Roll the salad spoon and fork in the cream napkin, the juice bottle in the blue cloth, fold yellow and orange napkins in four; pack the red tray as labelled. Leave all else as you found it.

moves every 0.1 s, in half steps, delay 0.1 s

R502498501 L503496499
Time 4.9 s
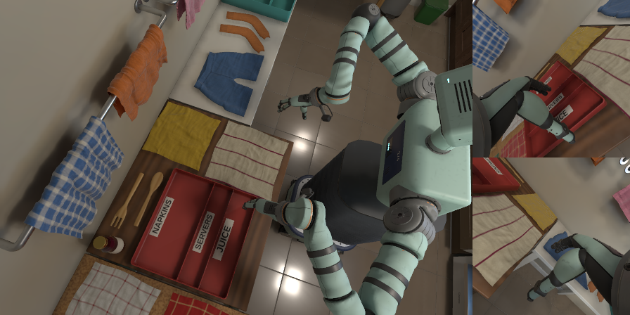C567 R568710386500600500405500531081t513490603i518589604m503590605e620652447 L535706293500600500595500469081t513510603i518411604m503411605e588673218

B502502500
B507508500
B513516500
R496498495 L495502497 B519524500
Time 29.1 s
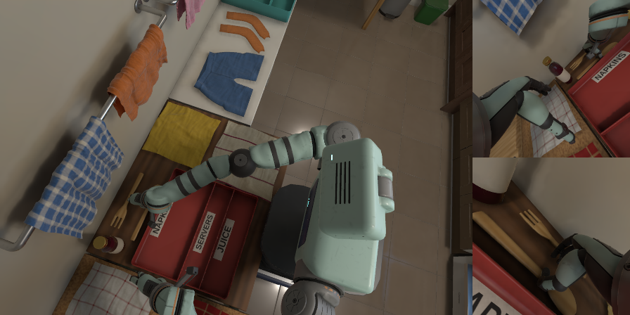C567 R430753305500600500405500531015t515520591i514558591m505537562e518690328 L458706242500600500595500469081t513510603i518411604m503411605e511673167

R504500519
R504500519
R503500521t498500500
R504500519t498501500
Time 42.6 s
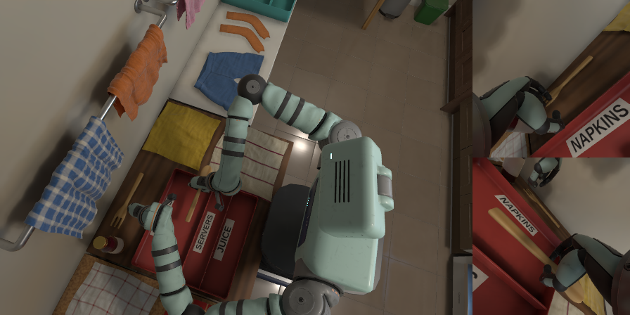C567 R483738317499600501405499531005t515526590i516548591m505538554e524661375 L436733294500600500595500469015t514480591i515442592m505463562e485700216

R514498500 L464520529
R513498502 L462522528
R512498500 L461522527
R512498500 L459522526
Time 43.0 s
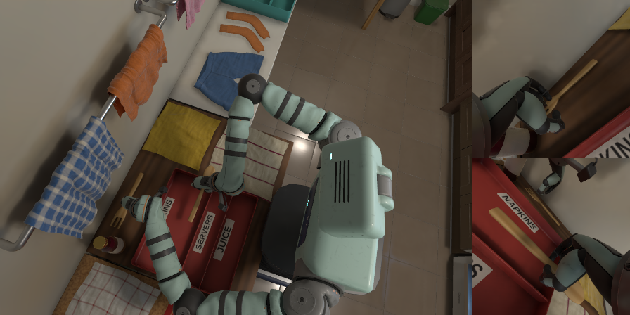C567 R486738317500600501405499531005t515526591i516548591m505538554e524661375 L428739301500600500595500469015t514480591i515442592m505463562e485701226

R509500501e499492497 L457520525
R507500500498500499500e499488494 L457522522
Re499492497 L466516516
hold
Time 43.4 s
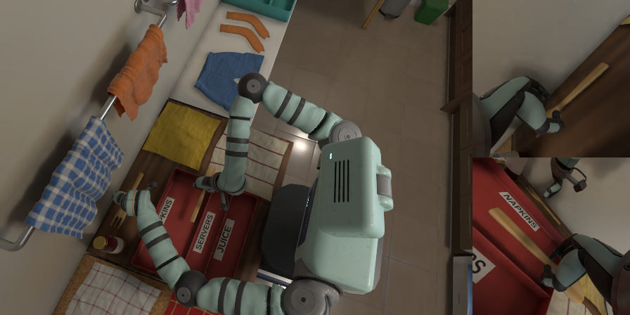C567 R487739317500600500405500531005t515526591i516548591m505538554e524659374 L418745306500600500595499469015t514480591i515442592m505463562e485700237

L498496499
hold
hold
hold
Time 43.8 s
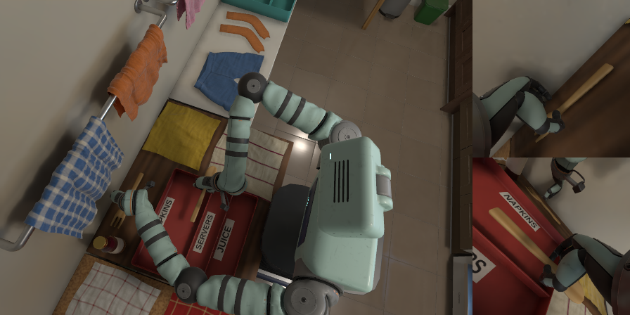C567 R487739317500600500405500531005t515526591i516548591m505538554e524659374 L416745306500600500595500469015t514480591i515442592m505463562e485700240

hold
R501498498 L506494499
R501498498
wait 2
L502504501
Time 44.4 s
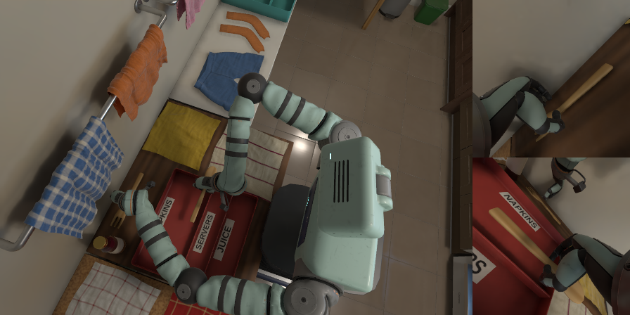C567 R487739317500600500405500531005t515526591i516548591m505538554e524659374 L417745306500600500595500469015t514480591i515442592m505463562e485700239

Rt500504499i500497499 L501514503
L501516503
L501516503
L502516501
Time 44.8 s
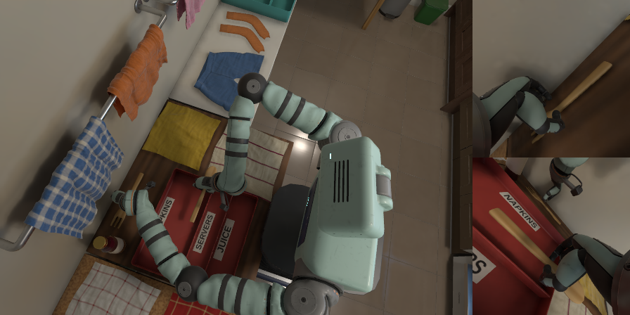C567 R487739317500600500405500531005t515526591i515548591m505538554e524659374 L416747307500600500595500469015t514480591i515442592m505463562e485701241

L503514502
L502508501
hold
hold
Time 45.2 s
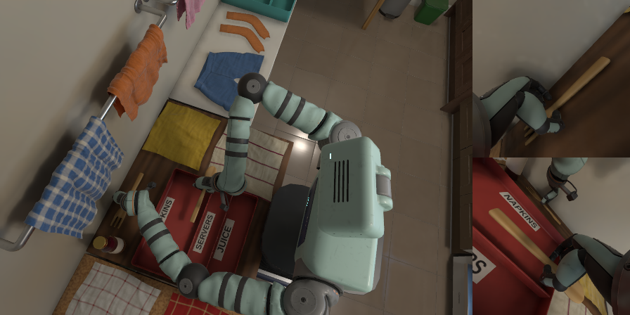C567 R487739317500600500405500531005t515526591i515549591m505538554e524659374 L416752307500600500595500469015t514480591i515442592m505463562e486702242

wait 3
L503498499
L503500499
L504502498
L504502498
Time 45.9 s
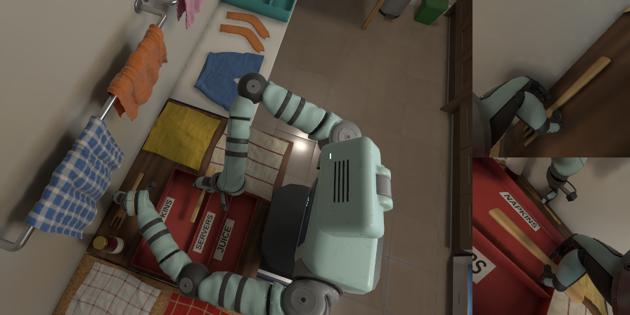C567 R487739317500600500405500531005t515526591i515549591m505538554e524659374 L416752307500600500595500469015t514480591i515442592m505463562e486702242

L503502499
L503502499
L503500499
L504500501
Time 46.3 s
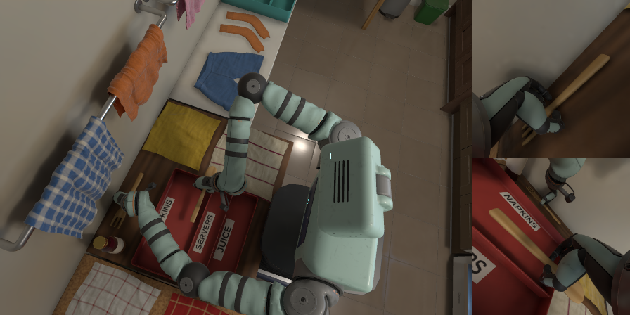C567 R487739317500600500405500531005t515526591i515549591m505538554e524659374 L416754307500600500595500469015t514480591i515442592m505463562e486702243

L504502501
L503502499
L503500499
L504500498
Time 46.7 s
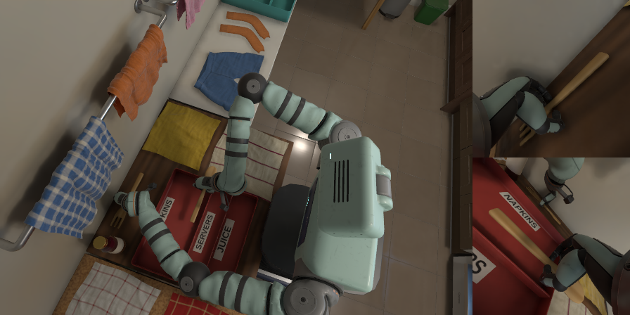C567 R487739317500600500405500531005t515526591i515549591m505538554e524659374 L416755307500600500595500469015t514480591i515442592m505463562e487703243

L504502498
L503502499
hold
Li499500500
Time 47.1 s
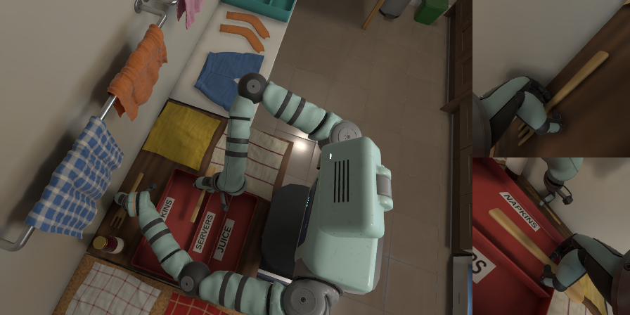C567 R487739317500600500405500531005t515526591i515549591m505538554e524659374 L416755307500600500595500469015t514480591i515442592m505463562e487703243

R500498500 Lt500500499
hold
Lt500497500i500502501
L504498498t500495501i500504501
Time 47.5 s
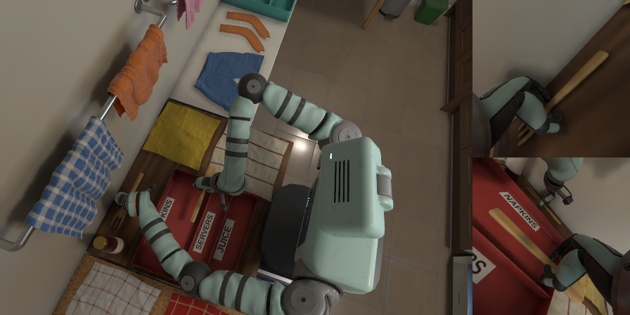C567 R487739317500600500405500531005t515526591i515549591m505538554e524659374 L416756307499600500595501469014t514480590i514442591m505463562e487703244

hold
L504498498i501505500
Li501505500
L504496498t501498499i501505500
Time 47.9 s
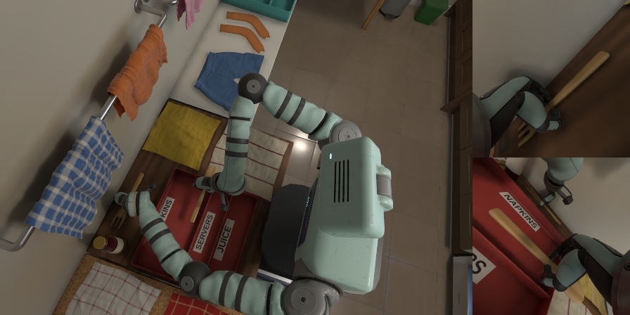C567 R487739317500600500405500531005t515526591i515549591m505538554e524659374 L416755307499600500595501469009t514476591i514445592m505463562e487703243

Li500505500
L503498499t500499500i500503500
Lt500500499i500501499m500500499
Lt500498498i500502498m500500497
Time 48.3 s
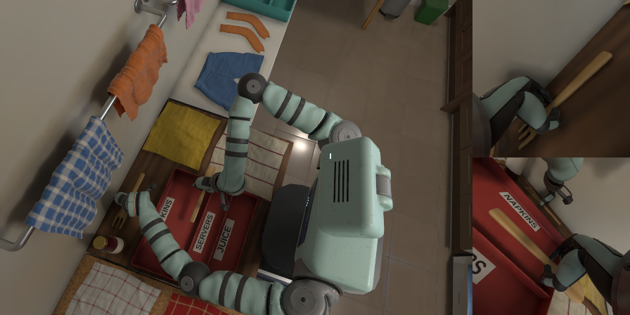C567 R487739317500600500405500531005t515526591i515549591m505538554e524659374 L416755307500600500595500469005t515475591i515450592m505463562e487703243

L503496499
L503496499t500496499i500504499m500500497
Lm500500497
hold
L504498498i501504499m500500497
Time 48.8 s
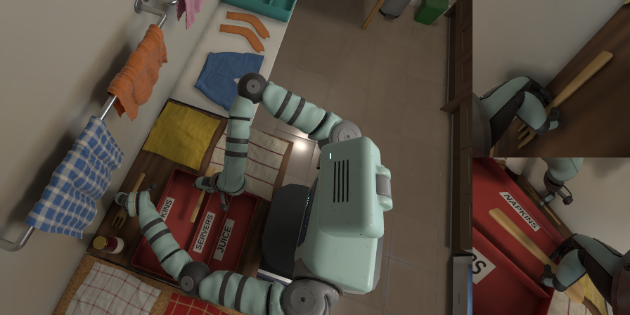C567 R487739317500600500405500531005t515526591i515549591m505538554e524659374 L416755307500600500595500469004t514474590i515451591m505463559e487703243

hold
L503500499
Lm500500498
hold
hold
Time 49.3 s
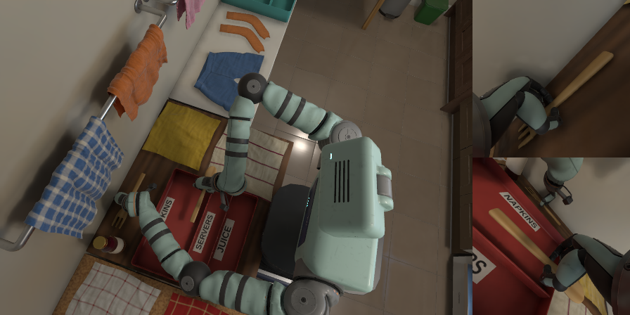C567 R487739317500600500405500531005t515526591i515549591m505538554e524659374 L416755307500600500595500470004t514474590i516451591m505463555e487703243

hold
hold
L504498498
hold
L503498499
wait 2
L503490499
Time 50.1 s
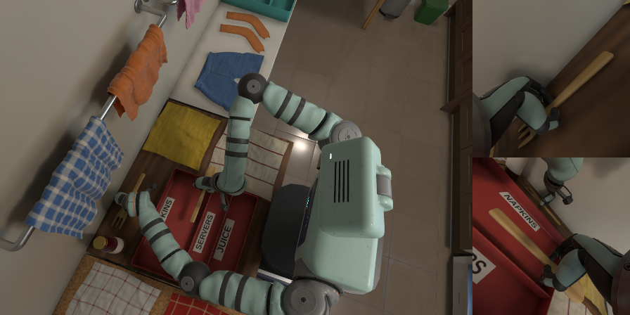C567 R487739317500600500405500531005t515526591i515549591m505538554e524659374 L416755307500600500595500469004t514474590i516451591m505463554e487703243

L504482498
L504478498
Rt500504497i501497499 L504478501
L503478499
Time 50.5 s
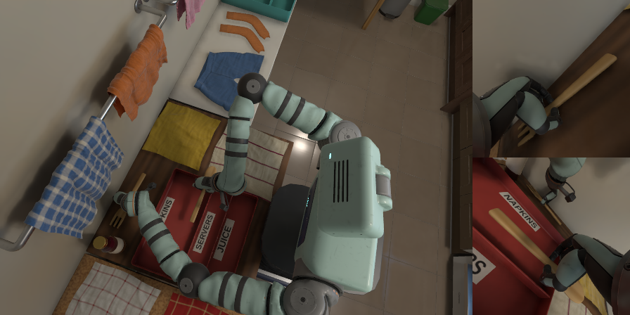C567 R487739317500600500405500531005t515526591i515549591m505538554e524659374 L416753307500600500595500469004t514474590i516451592m505463554e486703242

L503478499
L504478498
L504478498
L503478499
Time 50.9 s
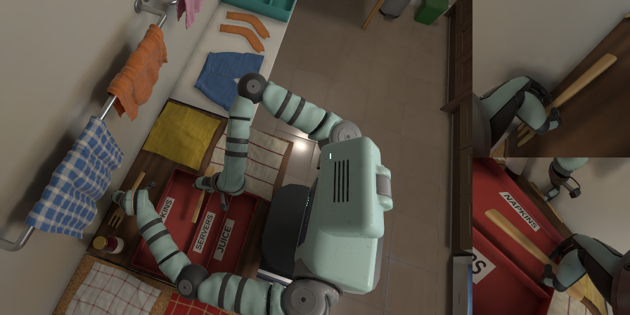C567 R487739317500600500405500531004t515527589i516549591m505538554e524659374 L416749307500600500595500470004t514474590i516451592m505463554e486701241

L503478499
L504478498
L504480498
L503480499
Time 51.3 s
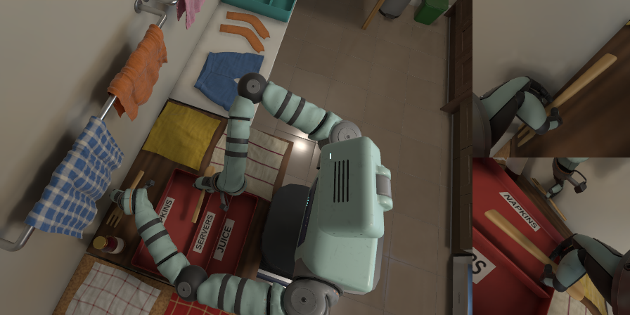C567 R487739317500600500405500531004t515527589i516549591m505538554e524659374 L416745307500600500595500469004t514474590i516451592m505463554e485700241

L503478499
L503478499
Rt500503500 L503478499
hold
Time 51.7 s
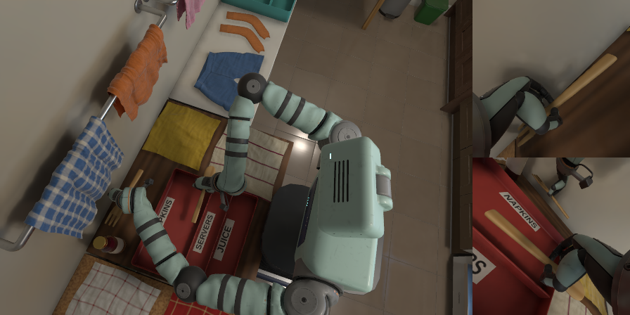C567 R487739317500600500405500531004t515527589i516549591m505538554e524659374 L416741307500600500595500469004t514474590i516451592m505463554e484699240

L504494498498502499500
hold
L503496499
hold
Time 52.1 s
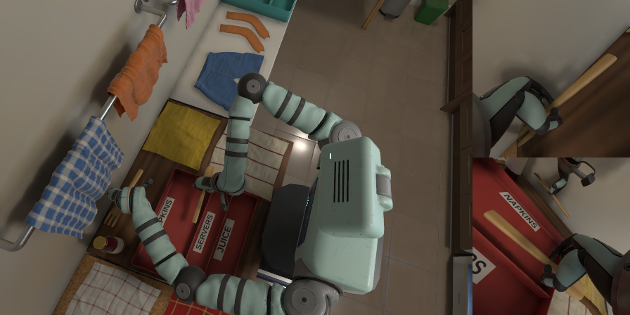C567 R487739317500600500405500531004t514526590i516549591m505538554e524659374 L416740307500600499595500469004t514474590i516451592m505463554e484698240

B496495500
B489486500
Rt501504498i500496498 B482477500
B475468500
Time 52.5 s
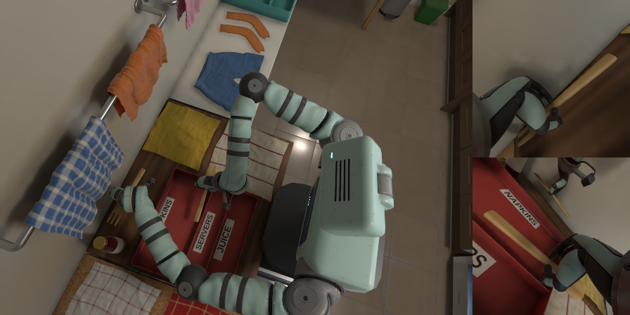C567 R490739319501600500405500531004t515526590i516549591m505538554e527659376 L419741309501600500595499469004t514474590i516451592m505463554e487698242

B469461500
B465456499
B463453499
B462451500
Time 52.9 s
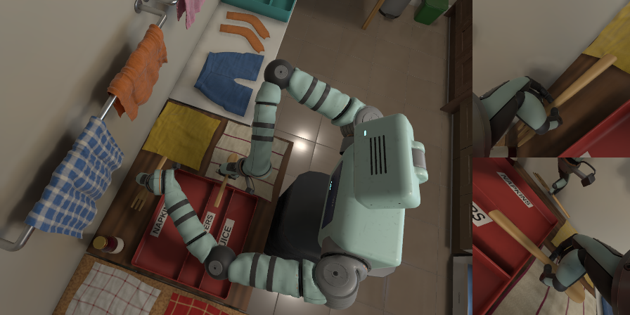C567 R511739333500600500405500531004t515527590i515549591m505538554e544659388 L440739323500600499595500468004t514474590i516451592m505463554e504698254

B462452500
B464454500
B467459500
Lt501496499i500503498 B472465499
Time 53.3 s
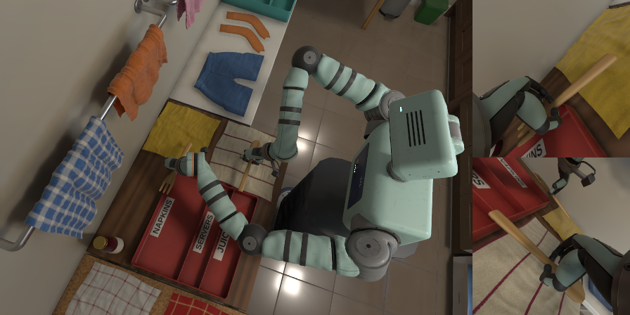C567 R530739346500600500405500531004t515527590i515549591m505538554e567659403 L459739336500600499595500469004t514474590i516451592m505463554e527698269

B479473499
B486482500
B493491500
hold
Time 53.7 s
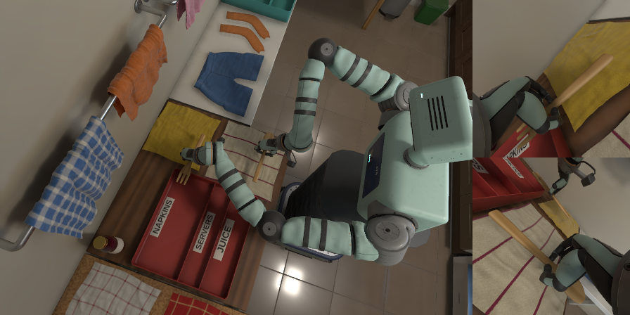C567 R544739356500600500405500531004t515527590i515549591m505538554e580659412 L473739346500600499595500468004t515474591i515451591m505463554e540698279

hold
hold
hold
hold
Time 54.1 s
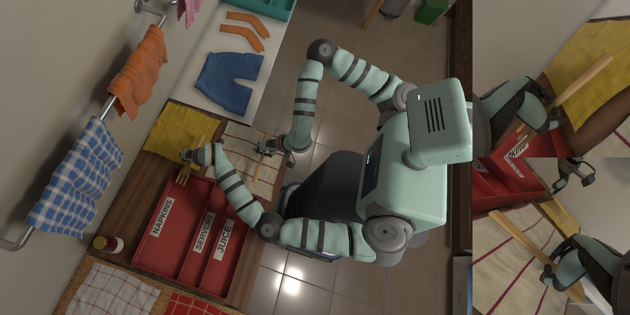C567 R544739355500600500405500531004t515527590i515549591m505538554e581659412 L473740345500600499595499468004t515474591i515451591m505463554e541698279

hold
hold
hold
hold
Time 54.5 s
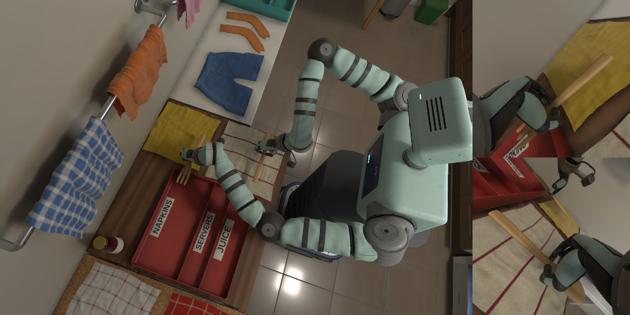C567 R544739356500600500405500531004t515527590i515549591m505538554e581659412 L473740346500600499595500468004t515474591i515451591m505463554e541698279

R500510500
R500522500
R500524500
R498524499
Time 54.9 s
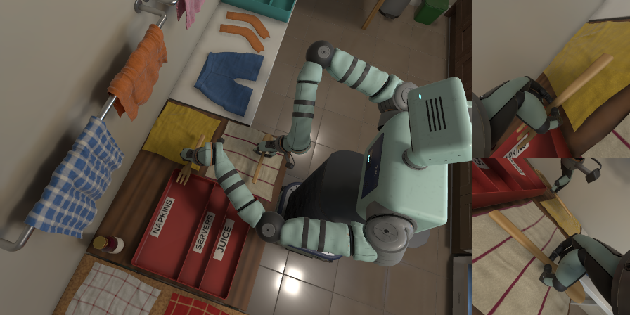C567 R544743355500600500405500531004t515527590i515549591m505538554e580661412 L473740345500600499595500468004t515474591i515451591m505463554e541698279

R498526499
R498526499e494514491
R498524499e493506486
R500522500e495508489
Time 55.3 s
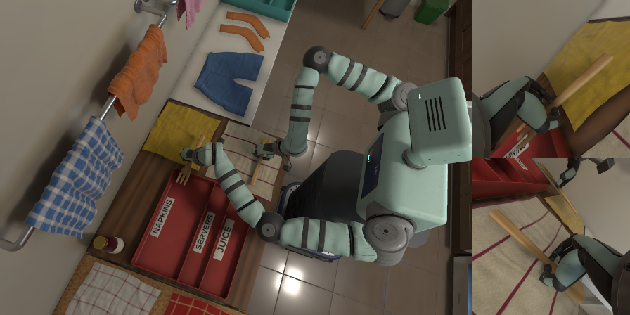C567 R543749355500600500405500531004t515527590i515549591m505538554e579665410 L473740345500600499595500468004t515474591i515451591m505463554e541698279

R500512500
hold
R503498499
hold
hold
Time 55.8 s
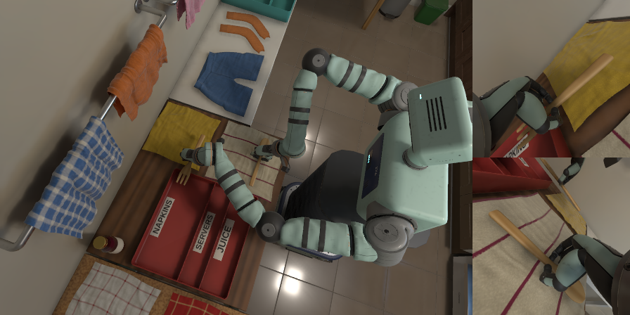C567 R542752355500600500405500531004t515527590i515549591m505538554e578666408 L473740346500600499595500468004t515474591i515451591m505463554e541698279

R503498499
R503502499
R502504501
R502504501t500503500i501495498
R503502499
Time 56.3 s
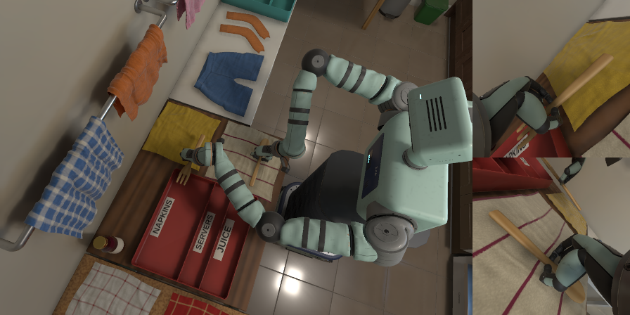C567 R542753355500600500405500531004t515527590i515549591m505538554e578666408 L473740345500600499595500468004t515474591i515451591m505463554e541698279

R501502498
R501504498
R503502499t500505498
R502500501
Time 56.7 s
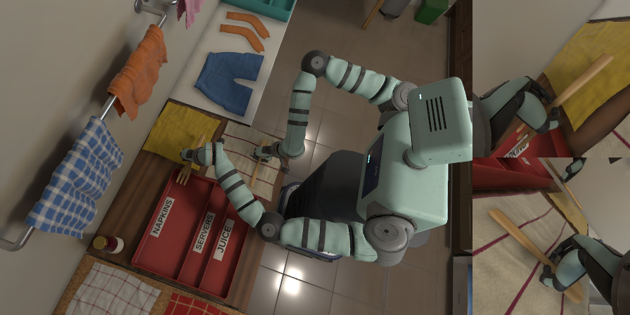C567 R542754355500600500405500531005t515526591i516548591m505538554e578668408 L473740345500600499595500468004t515474591i515451591m505463554e541698279

hold
hold
hold
Rt500502499i500498499
Rt500500501i500499500
